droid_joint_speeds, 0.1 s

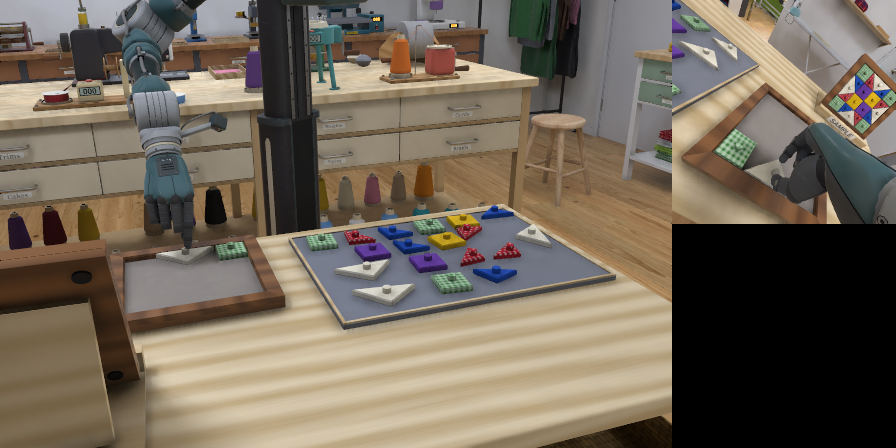R joints -54 27 41 103 49 -33 3, 186 -536 54, 3 0 -100, 86 -52 2, 9, tips 15 30 124, 15 64 126, 6 43 70, -10 40 62, -22 39 58. Torso joints 827. Base. Camera 1032 -1111 458, -62 70 -36, 76 66 -2

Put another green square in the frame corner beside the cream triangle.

[0.13, -0.10, -0.16, 0.39, -0.37, -0.23, 0.14, 0.91, 0.000, 0.000, 0.000, 0.000, 0.000, 0.000, 0.008, -0.001, 0.012, 0.000, 0.000, 0.000, -0.004, 0.002, 0.011, 0.000, 0.000, 0.000, 0.00]
